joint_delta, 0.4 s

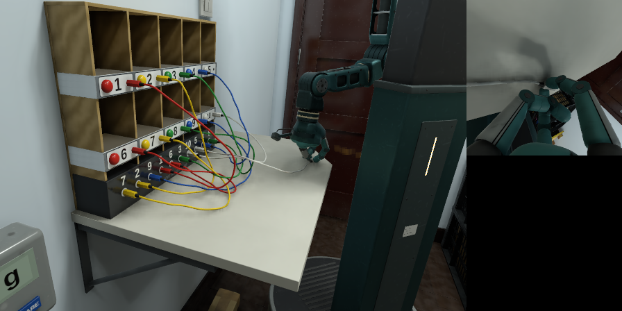R joints -96 -14 97 4 -74 153, 88 154 12, 28 -44 -86, 46 -72 52, 19, tips 0 30 106, 11 6 150, -10 6 150. Torso joints 801. Base. Camera -676 713 353, 87 -34 -35, -35 -94 4

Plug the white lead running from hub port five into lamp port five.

R478493562490446483499t500500500i480488485m520489486 B500500500
